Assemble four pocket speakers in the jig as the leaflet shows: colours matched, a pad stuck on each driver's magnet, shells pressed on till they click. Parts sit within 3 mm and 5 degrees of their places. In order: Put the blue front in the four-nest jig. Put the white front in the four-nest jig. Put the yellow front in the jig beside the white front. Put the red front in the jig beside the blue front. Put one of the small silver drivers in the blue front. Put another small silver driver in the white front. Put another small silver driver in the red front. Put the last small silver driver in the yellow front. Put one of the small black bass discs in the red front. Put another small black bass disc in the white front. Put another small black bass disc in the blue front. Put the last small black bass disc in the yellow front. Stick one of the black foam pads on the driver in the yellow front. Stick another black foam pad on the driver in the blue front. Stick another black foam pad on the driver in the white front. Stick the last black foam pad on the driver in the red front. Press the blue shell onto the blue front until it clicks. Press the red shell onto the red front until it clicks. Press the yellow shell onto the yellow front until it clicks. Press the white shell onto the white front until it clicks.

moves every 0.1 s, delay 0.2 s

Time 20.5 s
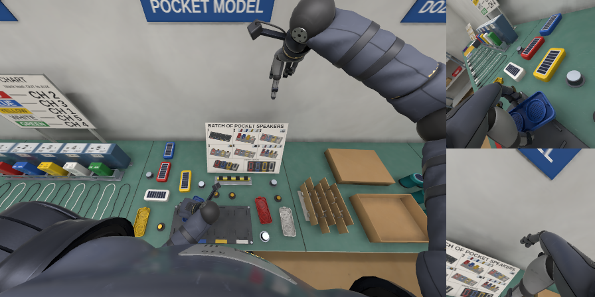C555 R541571364500600500519500598096t515488623i523606624m506606625r490540566l479539560e599545294 L466683290499600500595501469052t515488624i524420625m506420625r490457556l478459551e440629219

L515508484500482500500e515502505
L511515489499487500500e507502508
L506520493499493499500e500503510
L502514497500497499500e497502507
L500505499500499500500
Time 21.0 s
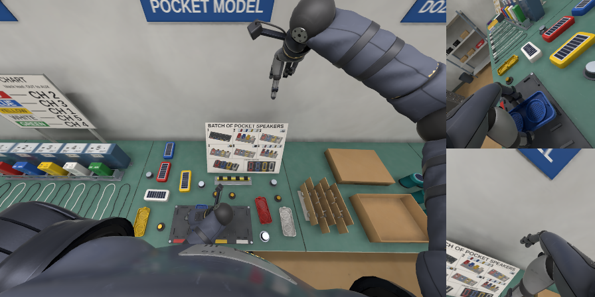C555 R541571364500600500519500598096t515488623i523606624m506606625r490540566l479539560e599545294 L473688282499600500600501498052t515488624i524420625m506420625r490457556l478459551e446630222

hold
hold
L499504500499500499500t503477496i499511499
L498508500
L498509500500501499500
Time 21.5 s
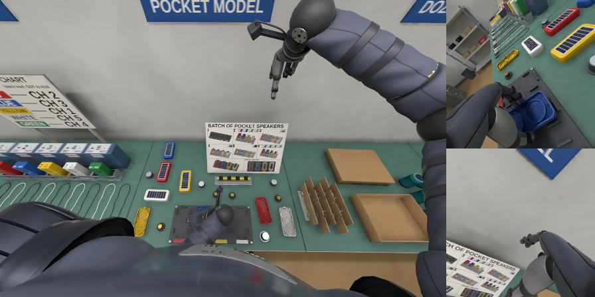C555 R541571364500600500519500598096t515488623i523606624m506606625r490540566l479539560e599545294 L473690281499600500600501500052t515488624i524420625m506420625r490457556l478459551e445631223

L499507500
L500506500500500500500
L500505500t500477496
L500504500
L500503500
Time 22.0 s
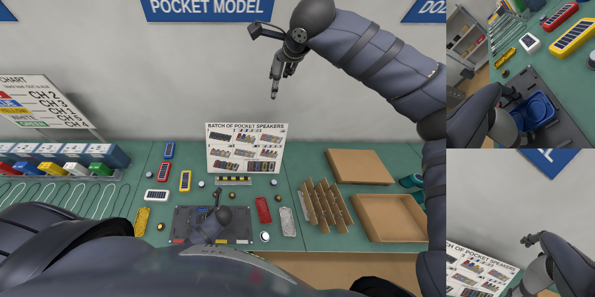C555 R541571364500600500519500598096t515488623i523606624m506606625r490540566l479539560e599545294 L473694281500600500600500499052t517488624i524420626m506420625r490457556l478459551e445631223

L500502500
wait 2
L500500500t500482498i499508499m500509498
L500499500t500494500i500503500m500503500
L500498500t500501500i500499500m500499500
L500495500t500502500i500498500m500498500
